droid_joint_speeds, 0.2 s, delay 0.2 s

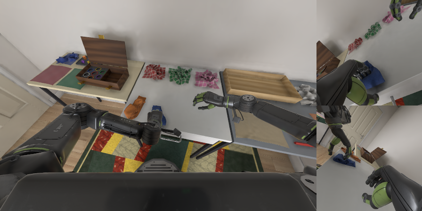R joints 42 71 -67 98 149 -34 -91, 446 -233 852, 21 44 -87, 39 78 49, 24, tips 15 27 124, 21 66 125, 4 67 125, -13 67 122, -27 68 110. L joints 58 20 -102 122 6 -96 99, 368 -3 800, 17 -2 -99, -98 9 -17, 57, tips 15 -12 125, 21 -84 126, 4 -83 125, -13 -83 122, -28 -85 109. Torso joints 400. Base. Head 0 55. Camera 94 -2 1362, 57 0 -82, 0 -100 0

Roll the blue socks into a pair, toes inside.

[0.00, 0.00, 0.00, 0.00, 0.00, 0.00, 0.00, 0.75, 0.000, 0.000, 0.000, 0.000, 0.000, 0.000, 0.000, 0.000, 0.000, 0.000, 0.000, 0.000, 0.000, 0.000, 0.000, 0.00, 0.00, -0.03, 0.00, -0.06, 0.01, 0.01, 0.43, 0.000, 0.000, 0.000, 0.000, 0.005, -0.006, -0.005, 0.007, 0.003, 0.000, 0.000, 0.000, 0.000, 0.000, 0.000, -0.001, 0.000, 0.000, 0.00, 0.00, 0.00]
